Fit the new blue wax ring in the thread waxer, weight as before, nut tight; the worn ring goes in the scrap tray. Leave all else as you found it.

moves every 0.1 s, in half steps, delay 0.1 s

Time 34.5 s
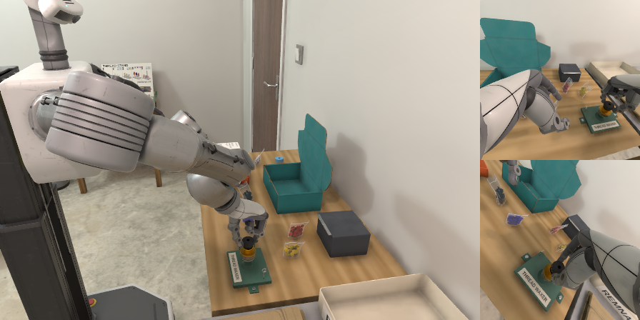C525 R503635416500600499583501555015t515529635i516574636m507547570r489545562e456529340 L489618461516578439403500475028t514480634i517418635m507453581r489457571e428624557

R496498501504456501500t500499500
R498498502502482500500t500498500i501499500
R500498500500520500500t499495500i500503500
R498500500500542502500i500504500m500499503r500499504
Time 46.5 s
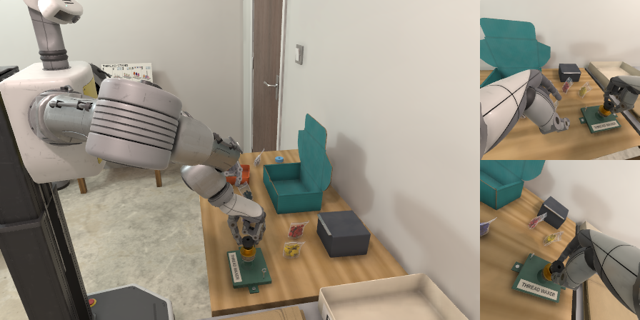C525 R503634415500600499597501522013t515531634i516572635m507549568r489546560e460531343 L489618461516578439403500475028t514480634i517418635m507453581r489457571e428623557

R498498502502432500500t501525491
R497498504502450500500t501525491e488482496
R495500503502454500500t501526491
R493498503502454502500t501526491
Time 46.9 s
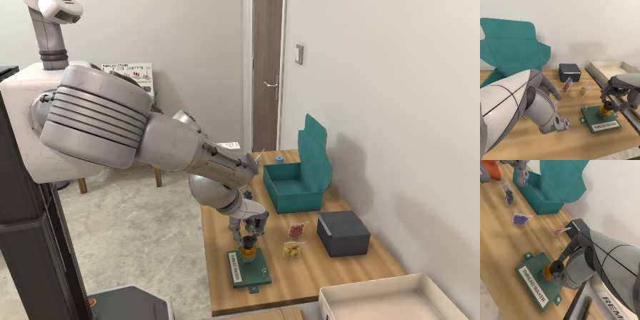C525 R503634415500600499578500562013t515531634i516572635m507549568r489546560e456527341 L489618461516578439403500475028t514480634i517418635m507453581r489457571e428623557

R498494502502468500500t501526491
R500492502t501525491
R497494504t501525492
Rt501524492
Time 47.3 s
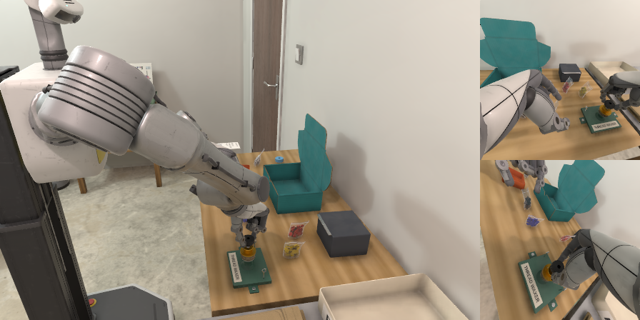C525 R504633415500600500569500573013t515531634i516572635m507549568r489546560e456523342 L489618461516578439403500475028t514480634i516418635m507453581r489457571e428623557

Rt501524492i505474491
Rt500524492i504475491
Rt501524492
Rt501525491i503475491
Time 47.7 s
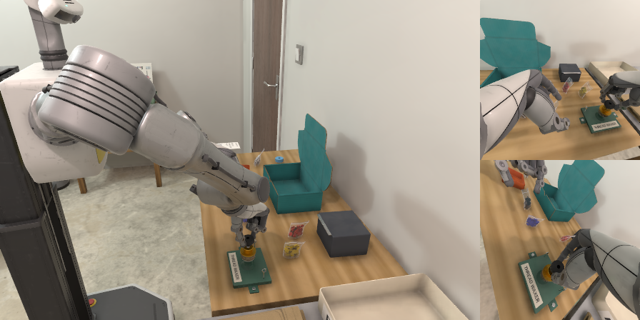C525 R504633415500600500569500572013t515531634i516572635m507549568r489546560e456523342 L489618461516578439403500475028t514480634i517418635m507453581r489457571e428623557

Rt500524492
R495498503t500524492i504476492
Rt500524492
Rt500523492
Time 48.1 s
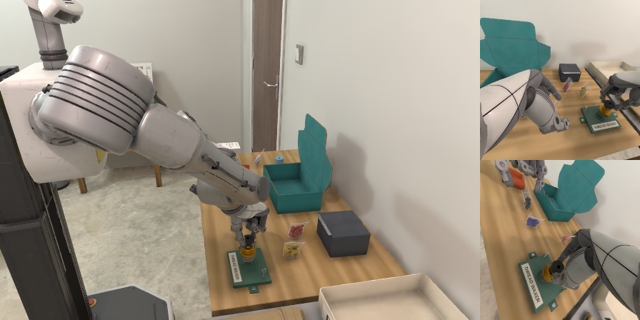C525 R503633416500600500569500572013t515531634i516572635m507549568r489546560e456524342 L489618461516578439403500475028t514480634i516418635m507453581r489457571e428623557

Rt500523492
Rt500523492
R497492504t500521493i504479493 L499500496t500499500i500502500
R497476504t499518494i503481494e487500492 L505508479t500497500i500504500m500500499
R498462500t499517495i503483495e471504479 L513516458t500501500i499500500
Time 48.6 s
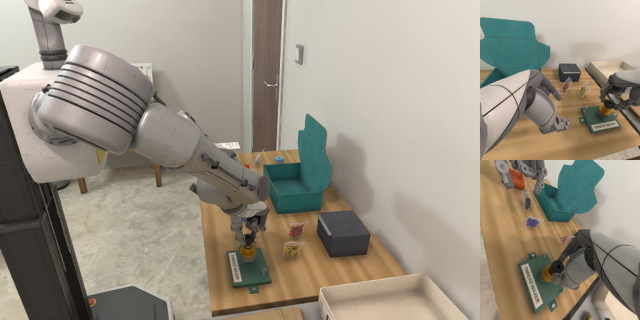C525 R504631416500600500569500572013t515531634i517572635m507549568r489546560e455523341 L490619459516578439403500475026t514479634i517420635m507453580r489457571e429624555

R500458488500504500500t499516495i502484495e463502476 L521524434t500499500i500501500
R504462472500510500500t499515496e465494480 L525528419t500500501i500499500
R513474447500522500500t498514496i502485496e455502475 L527532411m500500501
R522486427500532500500t498514496i502486496e448512469 L527534411
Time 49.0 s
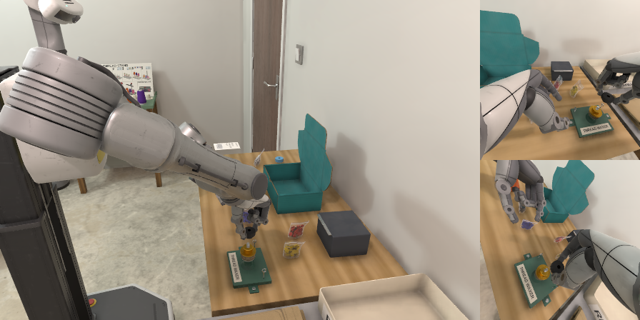C525 R505624409500600500575500566014t515530634i516572635m507549568r489546560e445523336 L495625442515578439403500475026t514478634i517420635m507453580r489457571e433624542

R524492415500536500500t498514496e446516469 L526534415498498498500
R525490409500536500500t498514496 L525532423e519484442
R525490407500538500500t498514496 L518528440e528470464
R526490413498536498500t498514496 L511526455e530468479
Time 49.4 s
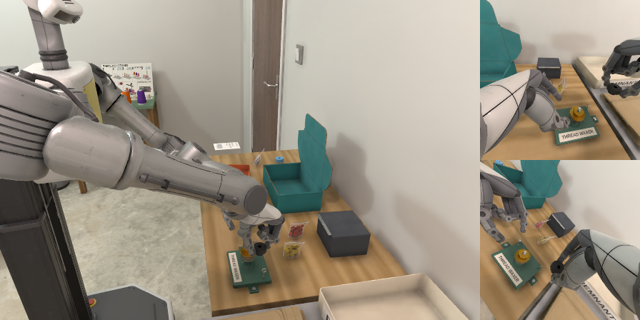C525 R511622390499600501590500544014t515530634i516572635m507549568r489546560e434526330 L501632426516578439403500475026t514478635i516420635m507453581r489457571e437620529

R523490419498534498500t498514497 L508528463e527470482
R519490430498530500500t498514497i502487497 L508528465t501496500i500502500e527470482
R514494450498522500500t498514497 L507522471t501493500i500506500e525468484
R509496471498512500500t498514496 L505516479t502490500i500509500e520472489
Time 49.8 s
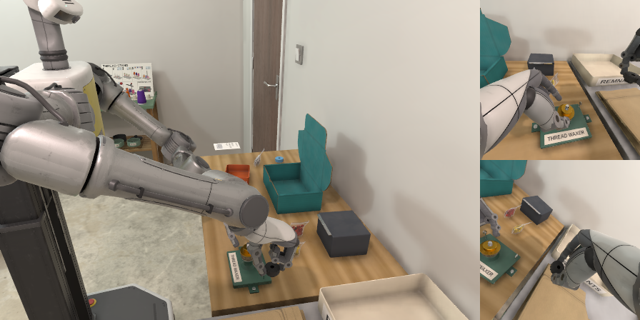C525 R516621375500600501597500523014t515530634i517572635m507549568r489546560e429526328 L503638418516577439403500475021t514475635i517421635m507453581r489457571e443614526

R502496486t498513496 Lt501494500i500511500e513484494
R498496498500502500500t498513496 Lt501495500i500505500
Rt498513496i502486496 Lt500500499i500505500
Rt498513496 L498498502t500495498i500504498m500500499
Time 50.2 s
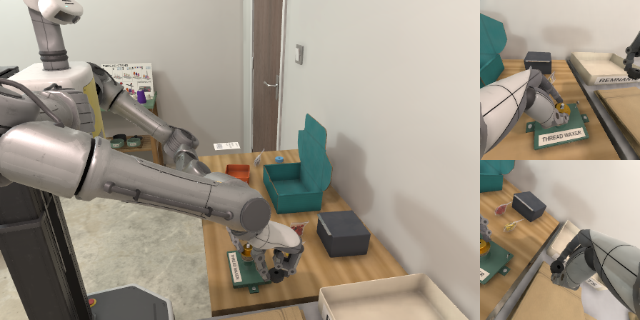C525 R517621373500600501598500521014t515530634i517572635m507549568r489546560e428526328 L503640416516577439403500474012t515470635i517429636m507453581r489457571e444612525

Rt498513497 Lt501490497i501510497m500500497r500500497
Rt498514496i502487496 Lt501489498i501508498m500500496
R495498503t498514496 L498492502t501493499i501505499r500500497
Rt498514497 L498474502t500494499m500500497r500500497e520472503
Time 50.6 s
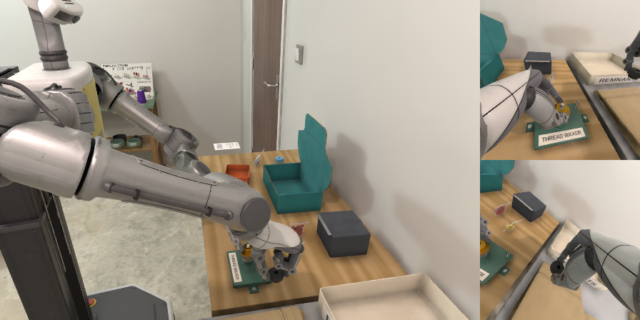C525 R517621373500600501598500521014t515530634i517572635m507549568r489546560e428526328 L503639416516577439403500475011t515468634i517429636m507453577r489457568e444612525

Rt498514497 L498456502t500495499i501506498m500500497r500500497e537446510
Rt498514497 L495444505t500494498i500507498m500500497r500499497e546430516
Rt498514496 L490448513500498500500t500492498i500508498m500500497r500499497e532448513
Rt498514496 L482470525500488500500t501490497i501509497m500500497r500499497e508486511
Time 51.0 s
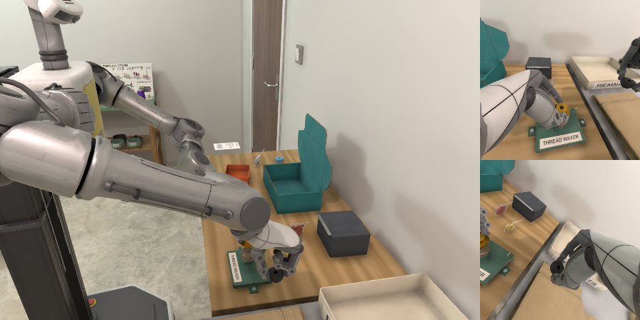C525 R517621373500600501598500521014t515529634i517571635m507549568r489546560e428526328 L503630418517577439403501474011t515469634i516430635m507453573r489456564e452601528

Rt498514496 L474496538500478500500t501489497i502511497m500500497r500499497e489518508
Rt498514496 L465520551500470500500t501487497i502512497m500500497e478536509
Rt498514496 L462536559500466500500t501487497i502513497m500499497r500499498e470546511
Rt498514496 L460542560500466500500t501487496r500499499e458560507
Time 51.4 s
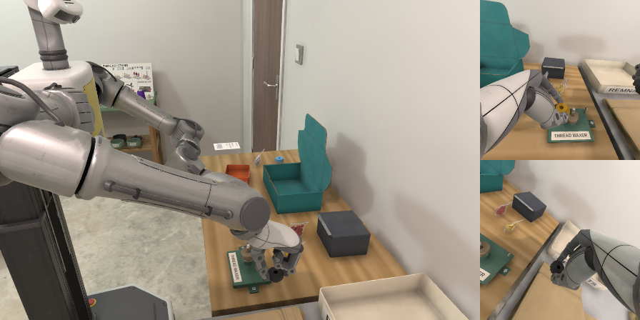C525 R517621373500600501598500521014t515530634i517572635m507549568r489546560e428526328 L497633428529577443411500455010t516468634i517430635m507453570r489455561e448607531

Rt499514497 L460542558500466500500t501487496i502513496m500499498r500499499e453562503
Rt499514497 L463542555500468500500t501487496m500499499
Rt499514497 L468542547502470500500t501487496
Rt499514496 L474544534502478500500t501486496
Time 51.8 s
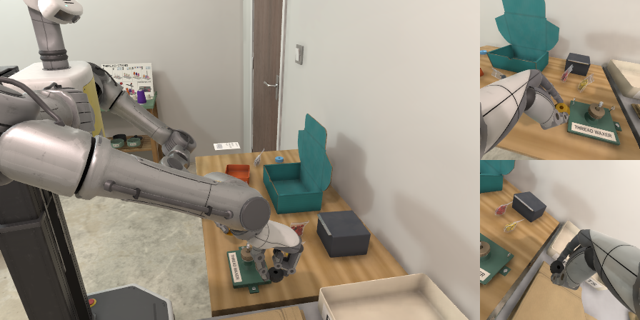C525 R517621373500600501598500521014t515530634i517572635m507549568r489546560e429526328 L491641440541577451423500436011t515468634i517431635m507451568r489454560e438619533

Rt499514496 L482546521500488500500t501486496e479524503
Rt499514496 L492546513t501486496e487514506
Rt499514496 L495542507t501486496e489510502
Rt499514496 L497530504t501486496
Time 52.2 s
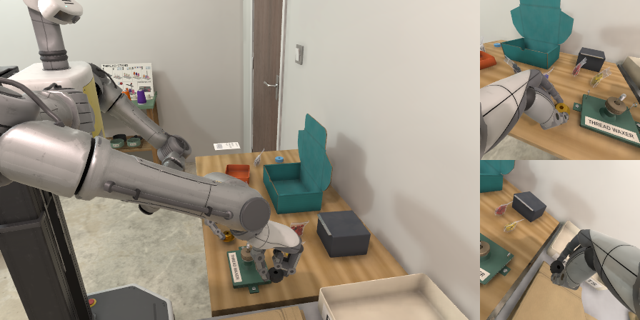C525 R517621373500600501598500521014t515530634i517572635m507549568r489546560e429526328 L489651443544577453427500432011t515468634i517431635m507451568r489454560e435623534

Rt499514496 L496520501t501491498i501508498
Rt499514496 L498510502t500498500i500502500
Rt499514496 L498504502t500501500i500499500
Rt499514496
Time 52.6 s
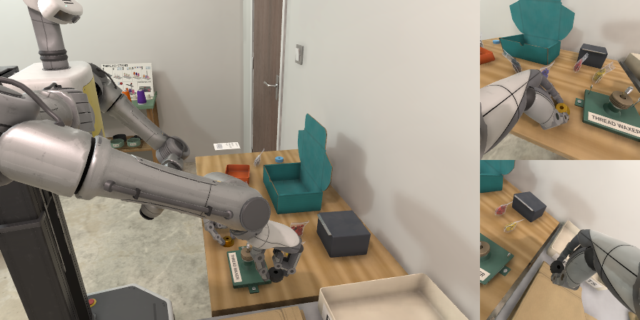C525 R516621373500600501598500521014t515530634i517572635m507549568r489546560e429526328 L489654443544577453427500432013t515470634i517431635m507451568r489454560e434624534

Rt499514497 Lt500500499i500498500
Rt499514497 Lt500500499
Rt499514497 Lt500503500i500495501
Rt499514496 Lt499507500i499492500m500501505r500502504
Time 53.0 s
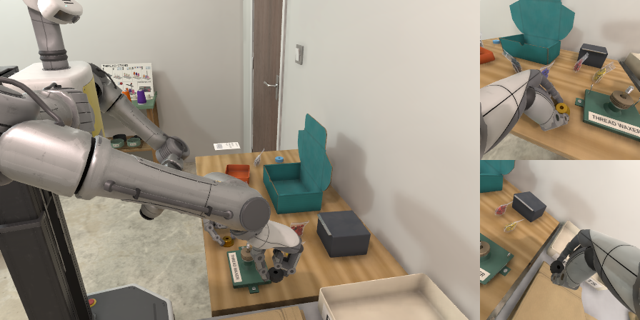C525 R517621373500600501598500521014t515530634i517572635m507549568r489546560e429526328 L489654443544577453427500432015t515471633i517428635m507451568r489454560e433624534

Rt499514496 Lt498508500m500501506r500501506
Rt499514496 L495492503t499508501i499496500m500500506r500501507
Rt499514496 L488478510m500500506r500501506
Rt499514496 L483462516i500498500m500501506r500501505
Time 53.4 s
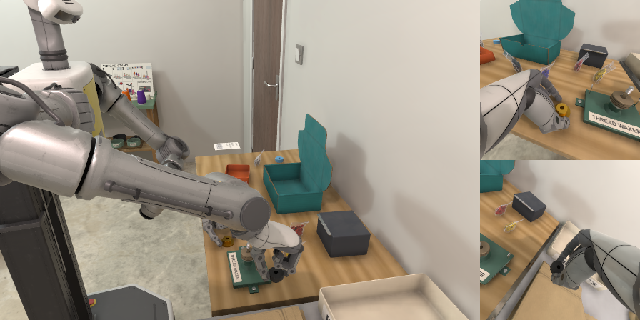C525 R517621373500600501598500521014t515530634i517572635m507549568r489546560e429526328 L488653444544577453427500432027t514480634i516421635m507452575r489455568e433624535

Rt499514496 L483448516502502500500t500503500i500494500e513486510
Rt499514496 L491442507502508500500m500500502e523476508
Rt499514496 L508452487504518503500m500500501e531468507
Rt500514496 L525466470504528503500e536462502
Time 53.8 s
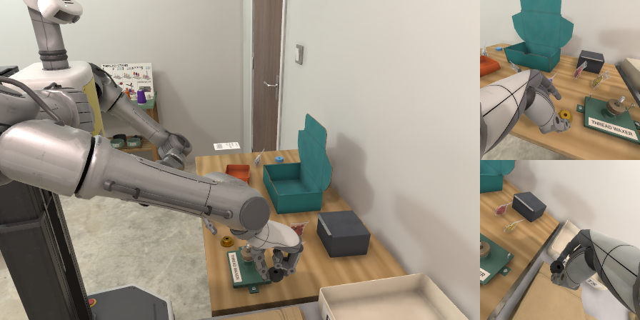C525 R516621373500600501598500521014t515530634i517572635m507549568r489546560e429526328 L487642444540578452423501437032t513482634i516416635m507453579r489456571e437620537

Rt500514496 L535472459506532503500e539456498
Rt500514496 L540474454506534503500e540452492
Rt500514497 L541476450504534503500e538450490
Rt500514497 L538478451504532503500e534452487
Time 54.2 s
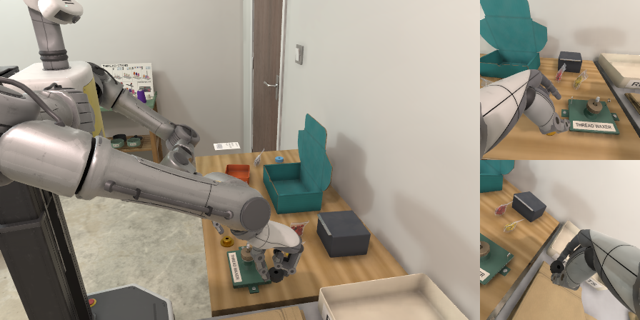C525 R517621373500600501598500521014t515530634i517572635m507549568r489546560e429526328 L495637434526581447410501457032t513483634i516416635m507453580r489456571e446610536

Rt500514497 L533486457504530503500e529458486
Rt500514496 L527496460504526501500e521468483
Rt500514496 L523506461502516500500e512484474
Rt500514496 L516516462e508492465
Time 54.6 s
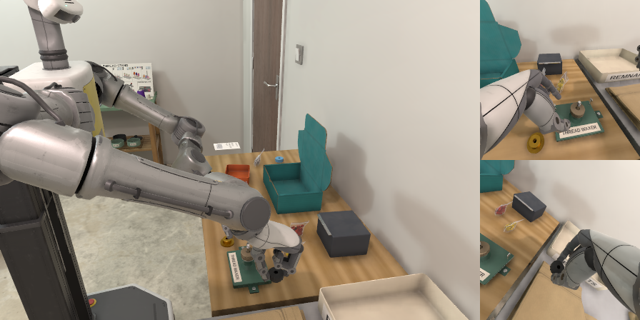C525 R517621373500600501598500521014t515530634i517572635m507549568r489546560e429526328 L501637425515583446403500474032t513483634i516416635m507453580r489456571e450603532

Rt500514496 L512526463498502500500e508486463
Rt500514496 L507528467t501496500i500503500e510480465
Rt500514496 L504524474t501494500i500506500e509482471
Rt500514496 L503518484i500509500e508488477
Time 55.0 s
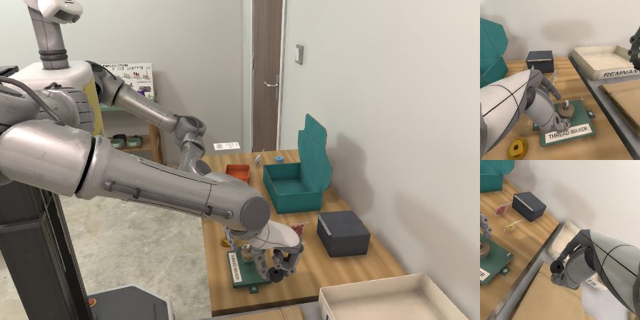C525 R517621373500600501598500521014t515530634i517572635m507549568r489546560e429526328 L503643417514583446403500475028t514480634i516418636m507453580r489456571e452599525

Rt500514496 L501508494t501496500i500505500
Rt500514496 Lt501496500i500505500
Rt500514496 Li500504500
Rt500514497 Lt501496500
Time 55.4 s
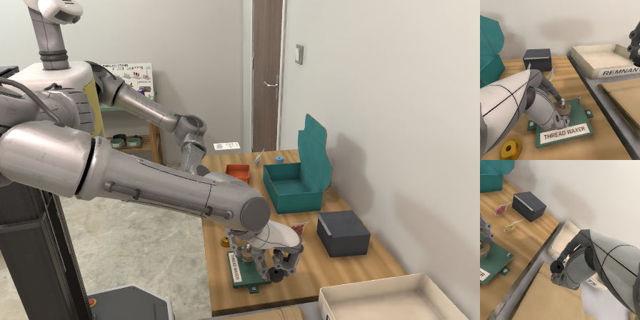C525 R517621373500600501598500521014t515530634i517572635m507549568r489546560e428526328 L504644416514583445403500475021t514476634i516424636m507453580r489456571e453599524

Rt500514497 Lt500496499i500504499
Rt500514496 Lt501492498i501508498m500500497r500500498
Rt500514496i501488497 L498490500t501489497i502512497r500500497
Rt500514496 L498472500t500489498m500500496e517466497
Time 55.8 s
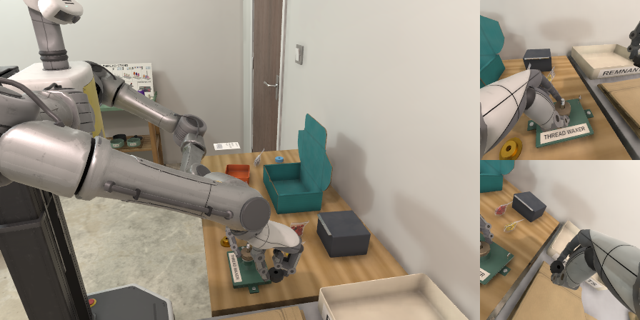C525 R517621373500600501598500521014t515530634i517572635m507549568r489546560e428526328 L504643416514583445403500475019t514475634i517425635m507453577r489456569e453599524

Rt500514496 L496452501t500488498m500500497r500500497e524452500
Rt500513497 L498440502t501489498m500500497r500500497e518464501
Rt500513497 L497436508500498500500t501489498m500500497e512474504
Rt500513497i502487497 L496440524500496500500t501489498m500500497r500499497
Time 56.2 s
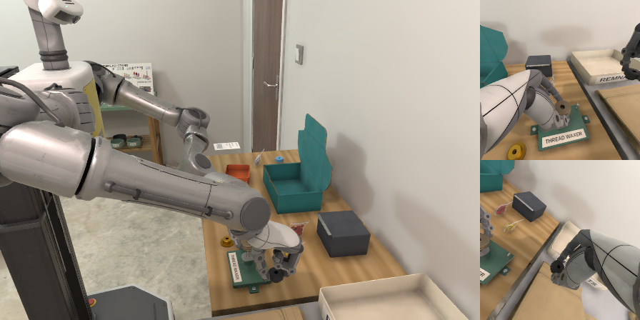C525 R517621373500600501598500521014t515530634i517572635m507549568r489546560e428526328 L503632417515583445403500474019t514474634i517425635m507453574r489456566e457591526

Rt500513496 L492454547500490500500t501489498m500500497r500499497
Rt500513496 L490476575500484500500t501489498m500500497r500499497e500500551
Rt500513496 L489496595500480500500t501489498m500500497r500499497e493510566
Rt500513496 L487504605500478500500t501489498m500499497e486516571
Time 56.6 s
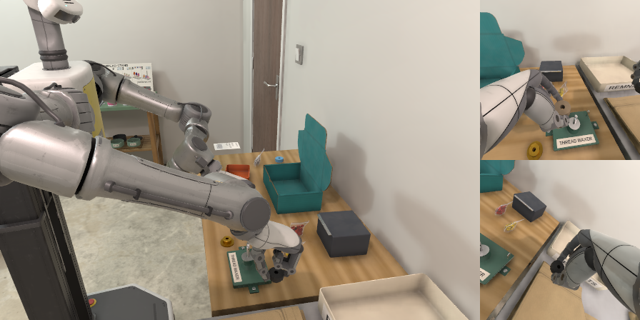C525 R517621373500600501598500521014t515530634i517573635m507549568r489546560e428526328 L502626431520582447407500464019t514474634i517425635m507453570r489455562e457590537

Rt500513497 L487506607502478500500e483516570
Rt500513497 L487506605502478500500e481514570
Rt500513497i501486496 L487506605500478500500e477514569
Rt500513497 L487506607500476500500e472516570
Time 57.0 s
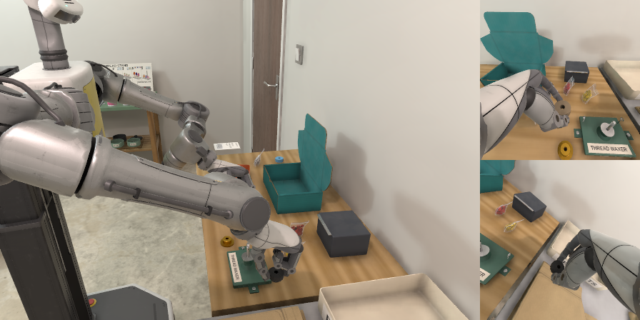C525 R517621373500600501598500521014t515530634i517572635m507549568r489546560e428526328 L500627454529582451413500450019t514474634i517425635m507452568r489454561e452594553

Rt500513496 L487506607502476500500e471512568
Rt500513497 L487506607502478500500e469510568
Rt500514497 L487506607500478500500e465508567
Rt500513497 L487506607500476502500e463506567
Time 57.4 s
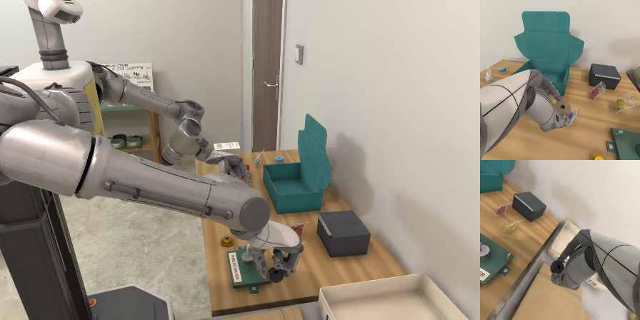C525 R517621373500600501598500521014t515530634i516572635m507549568r489546560e428526328 L498628477537582456423500436019t514474634i517425635m507452568r489454561e445596568

Rt500514496 L487506607500476500500e459504564
Rt500514496 L487506605502476500500e457502564
Rt500514496 L487506605502476500500e456500562
Rt500513496 L487504605502478500500e454498561
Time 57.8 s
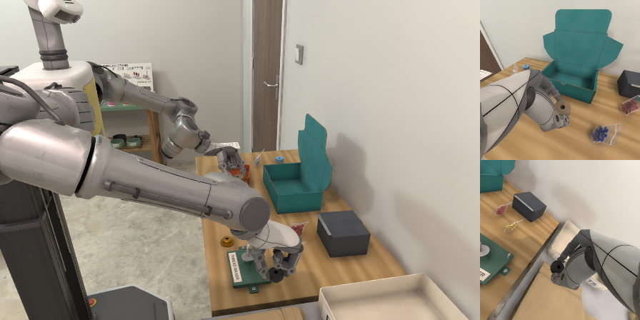C525 R517621373500600501598500521014t515530634i516572635m507549568r489546560e429526328 L496629499543582463435500424019t514474634i517425635m507452568r489454561e436596582

Rt500513496 L487506607500478500500e450496561
Rt500513497 L489504606500476500500e448492558
Rt500513497 L489502604500476500500e449490554
Rt500513497 L487504605502478500500e447486552
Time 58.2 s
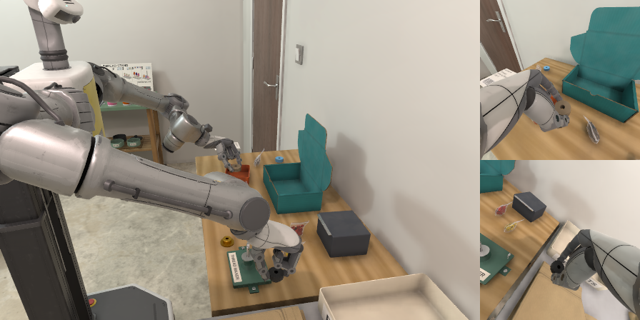C525 R517621373500600501598500521014t515530634i516572635m507549568r489546560e428526328 L494630522549582471449500414019t514474634i517425635m507452568r489454561e424595596

Rt500514497 L488504601502478500500e448486548
Rt500514497 L489502593500480500500e453482541
Rt499514496 L489502579500482500500e460486534
Rt499514496 L493502558500486500500e472492522
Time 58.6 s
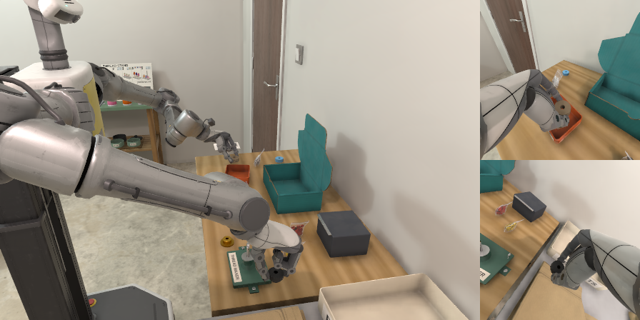C525 R516621373500600501598500521014t515530634i516572635m507549568r489546560e428526328 L492631542552583478461500408019t514474634i517425635m507452568r489454561e413591605

Rt499514496 L494502536e484494510
Rt499513496 L497500516502496498500e493496507
Rt499513496
Rt499514496 L498498500
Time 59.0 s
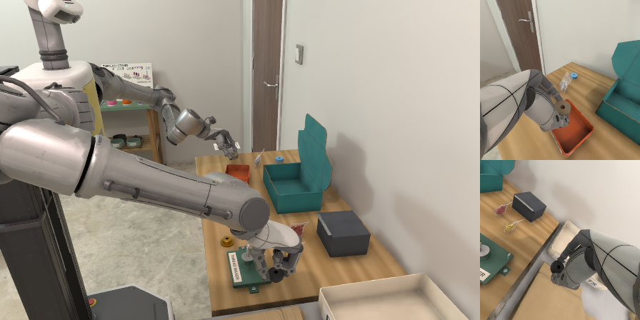C525 R517621373500600501598500521014t515530634i516572635m507549568r489546560e429526328 L492631547553582481465501406019t514474634i517425635m507452568r489454561e411590607

Rt499514497
Rt499514497
Rt499514497
Rt499514496
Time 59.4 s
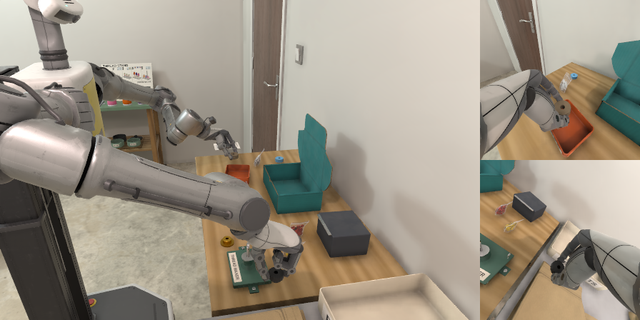C525 R517621373500600501598500521014t515530634i516572635m507549568r489546560e429526328 L492631547553582481465501406019t514474634i517425635m507452568r489454561e411590607

Rt499514496
Rt499514496 L500504500
Rt499513496 L509516497
Rt499513496 L519532493
Rt499514496 L526544490498500500500
